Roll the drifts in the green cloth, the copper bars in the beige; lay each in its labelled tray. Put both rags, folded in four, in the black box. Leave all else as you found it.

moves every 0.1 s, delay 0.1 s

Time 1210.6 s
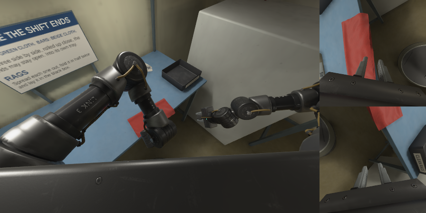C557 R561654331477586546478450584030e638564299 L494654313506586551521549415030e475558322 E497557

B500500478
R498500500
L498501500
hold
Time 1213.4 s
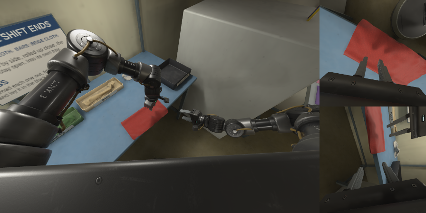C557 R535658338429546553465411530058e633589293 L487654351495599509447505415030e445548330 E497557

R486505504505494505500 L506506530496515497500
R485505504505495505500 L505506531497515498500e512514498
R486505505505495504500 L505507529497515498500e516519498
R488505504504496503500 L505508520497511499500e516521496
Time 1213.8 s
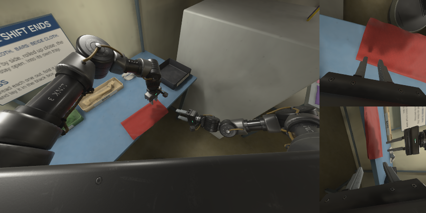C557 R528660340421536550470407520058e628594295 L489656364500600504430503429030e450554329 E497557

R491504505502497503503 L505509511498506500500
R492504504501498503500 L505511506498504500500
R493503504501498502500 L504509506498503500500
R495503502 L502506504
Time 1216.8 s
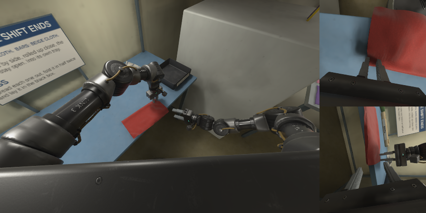C557 R523662342417531547473405515061e624597297 L491666371501600499424500435020e459568325 E497557

L499505499500500500493
hold
hold
hold
L499504498499500501496
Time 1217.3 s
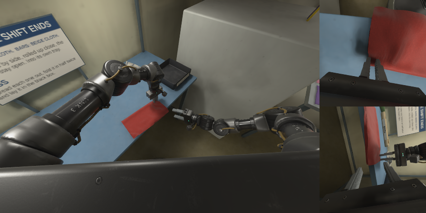C557 R524662342417531547473405515061e624597297 L491666371501600500424501435014e459568326 E497557

hold
hold
hold
L499505499500500500496
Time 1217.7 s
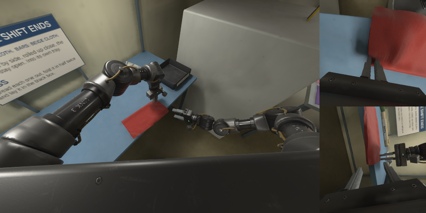C557 R523662342417531547473405515061e624597297 L491666371501600500424500435011e459568325 E497557

hold
L498504499499500500503
hold
L499505499499500500495
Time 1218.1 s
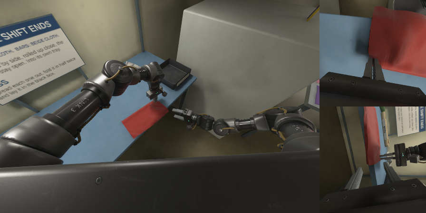C557 R524662342417531547473405515061e624597297 L491666371501600499424501435005e459568326 E497557

hold
hold
hold
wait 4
L498503499
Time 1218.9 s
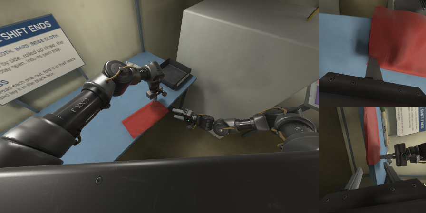C557 R523662342417531547473405515061e624597297 L491666371501600499424501435000e459568325 E497557

L497501500
L497499501
L497497502
L497497503
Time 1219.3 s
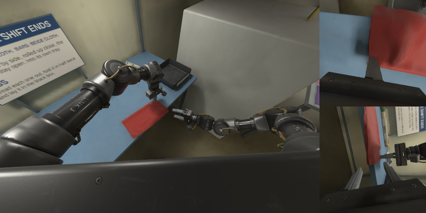C557 R524662342417531547473405516061e625597297 L490666371501600499424500435000e458567325 E497557

L496498504
L496499504
L496499505
L497499504
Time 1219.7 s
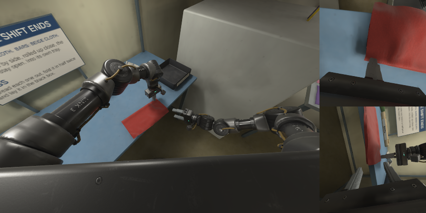C557 R524662342417531547473405516061e625597297 L488665373501600499424500435000e459567325 E497557

hold
hold
hold
L501497500500492501510
L503493501500484501520
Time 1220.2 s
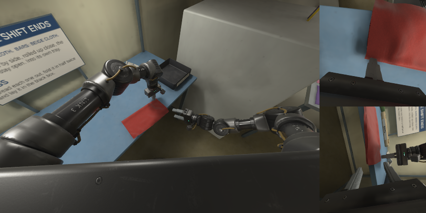C557 R524662342417531547473405516061e625597297 L488664373501600499425500434000e460567325 E497557

L504491501499481500500
L503492501499481500523
L503496501499482500500
L503500501500482501505
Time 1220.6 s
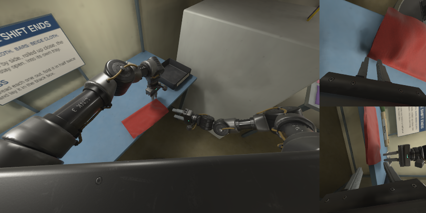C557 R523662342417531547473405516061e624597297 L489661374501600498445499416025e463567324 E497557

L503501502500483501500e514506494
L502501502499484500505e513505495
L502502502499484500500e512506494
L502502502499483501505e510504495
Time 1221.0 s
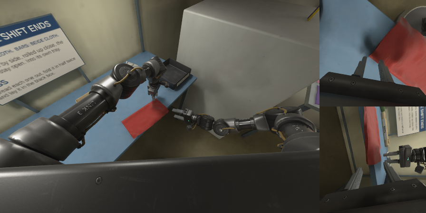C557 R523662342417531547473405516061e624597297 L490661375501600497468498405035e468570322 E497557

L502502502499483501500
L502502503500485501500e506504496
L502505501500490500500
L500507500
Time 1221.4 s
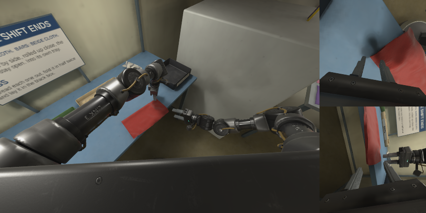C557 R523662342417531547473405516061e624597297 L491662376500600497491497401040e471572320 E497557

L500508500e498503500
L500508500
L500507500
L500507499e503509496
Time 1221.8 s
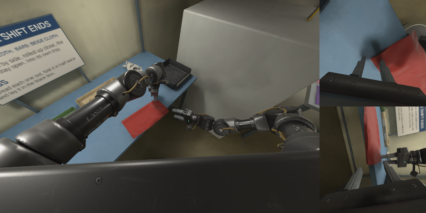C557 R524662342417531547473405516061e625597297 L491665376501600496492496400040e471574319 E497557

L499506499501500500500e503508496
L499505499e502506497
hold
hold
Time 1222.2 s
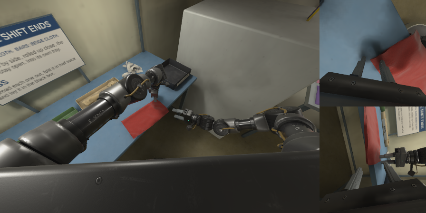C557 R523662342417531547473405515061e624597297 L491667376501600497492497400040e472576319 E497557

hold
L500503499500500500494
hold
hold
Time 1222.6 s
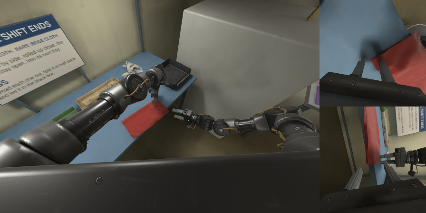C557 R523662342417531547473405516061e624597297 L491667375501600497492497400036e472576319 E497557

hold
L499503501500500500493
hold
hold
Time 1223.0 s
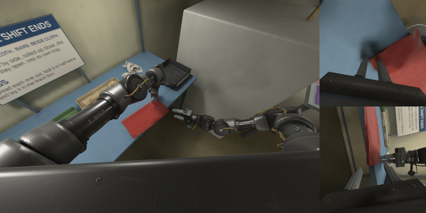C557 R523662342417531547473405515061e624597297 L491667376501600497492497400027e472576319 E497557

L500503500
L500503500501500500490
L500503500501500500490
L499504500500500500503
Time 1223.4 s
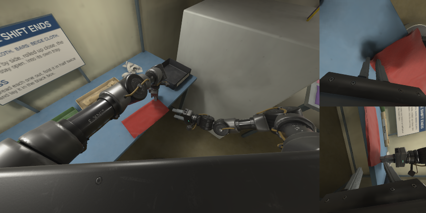C557 R524662342417531547473405515061e625597297 L491666375501600497492497400017e472576319 E497557

hold
hold
L499504500500500500494
hold
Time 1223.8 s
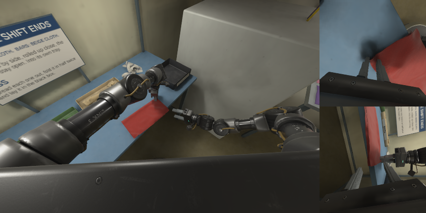C557 R524662342417531547473405515061e624597297 L491667376501600497492497400020e471576319 E497557

hold
hold
hold
hold
L499504500500500501495
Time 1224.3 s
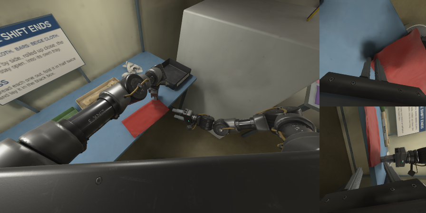C557 R524662342417531547473405515061e624597297 L491666376501600497492497400012e471576319 E497557

hold
L500504500
hold
hold
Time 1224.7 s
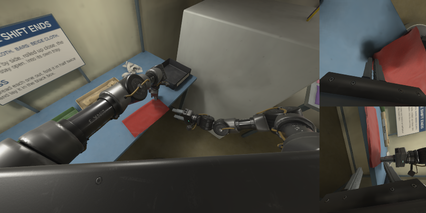C557 R524662342417531547473405515061e625597297 L491666376501600497492497400006e472576319 E497557

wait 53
L499503501500502500500
L498501502501504500500
L497499502501506500495
L497497501501506500500
